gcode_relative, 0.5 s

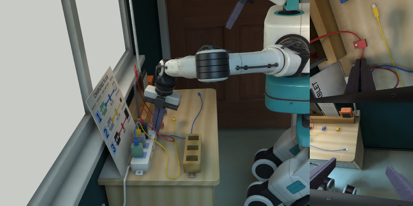R 327 -250 278, 46 23 -85, 19 -97 -17, 128. L 513 282 19, 28 3 -96, -96 -8 -28, 3. Camera 34 1361 709, 36 -82 -44, -93 -35 -10

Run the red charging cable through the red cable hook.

T2 G91 G1 X0.4 Y1.2 Z10.0 A-0.7 B-0.3 C-0.1 S0.2
